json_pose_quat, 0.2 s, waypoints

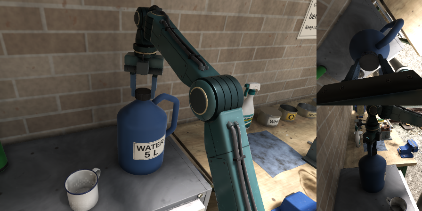R 505 22 271, 1 0 -100, -51 -86 -1, 50. Camera -43 244 548, 78 -40 -47, -42 -91 7
{"arm": {"position": [0.505, 0.022, 0.271], "rotation": [0.002, -0.964, 0.267, -0.003], "gripper": 0.050}}

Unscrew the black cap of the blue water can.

{"arm": {"position": [0.504, 0.022, 0.271], "rotation": [-0.002, -0.995, 0.098, 0.001], "gripper": 0.041}}
